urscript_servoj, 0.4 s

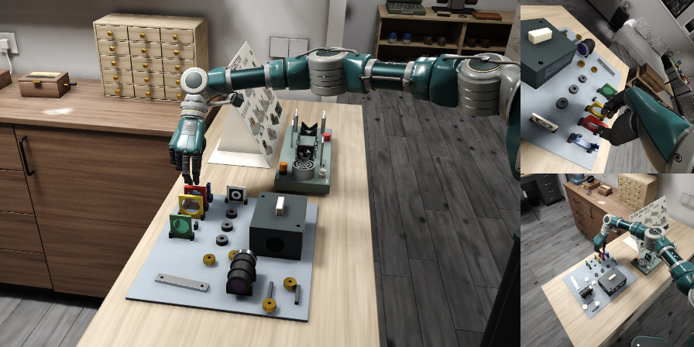R joints 68 74 -75 36 130 -79 -91, 468 -620 103, 1 0 -100, 70 71 1, 21, tips 15 29 124, 24 64 126, 6 65 126, -10 40 66, -21 39 60. Torso joints 767. Base. Camera 969 303 695, -53 -69 -49, -80 60 2
servoj([1.1821, 1.2889, -1.3148, 0.6300, 2.2663, -1.3730, -1.5926])
rq_move(200)
set_thumb([0.015, 0.029, 0.124])
set_index([0.024, 0.064, 0.126])
set_middle([0.006, 0.065, 0.126])
set_ring([-0.010, 0.040, 0.066])
set_little([-0.021, 0.039, 0.060])
set_torso([0.767])
set_base([0.000, 0.000, 0.0000])

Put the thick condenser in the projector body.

servoj([1.1670, 1.2842, -1.3121, 0.6267, 2.2748, -1.3657, -1.6003])
rq_move(199)
set_middle([0.006, 0.065, 0.125])
